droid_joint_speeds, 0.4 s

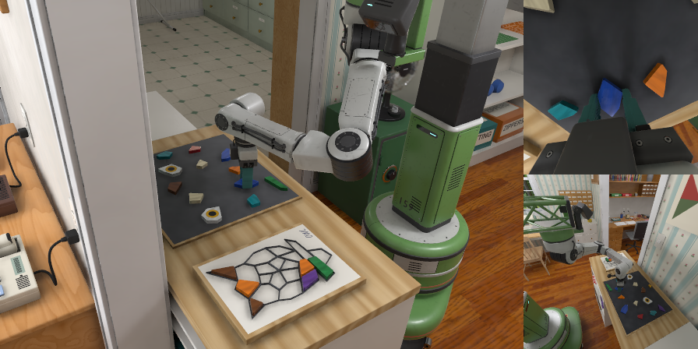R joints -50 67 102 120 -65 -92 -48, 650 -85 27, 0 0 -100, -40 -92 0, 39. Torso joints 448. Base. Camera 1259 920 818, -46 -70 -55, -84 54 3

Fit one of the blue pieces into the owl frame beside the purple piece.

[-0.05, 0.12, -0.12, 0.08, -0.17, -0.06, 0.15, 0.65, 0.000, 0.000, 0.000, 0.000]
